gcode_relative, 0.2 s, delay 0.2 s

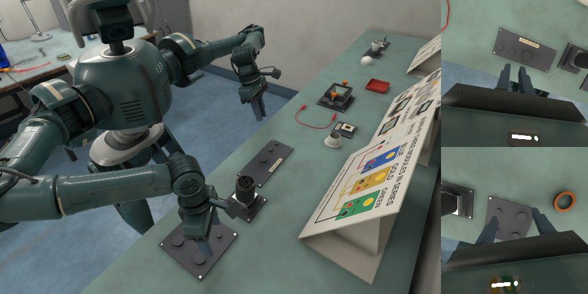R 494 -156 111, 15 9 -98, 48 -88 -1, 71. L 353 272 159, 34 5 -94, 14 -99 0, 18. Base. Camera 728 -381 671, -49 57 -66, 77 63 -3

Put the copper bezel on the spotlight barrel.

T1 G91 G1 X7.4 Y-42.1 Z-17.0 A-1.5 B2.1 C-1.8 S71.0
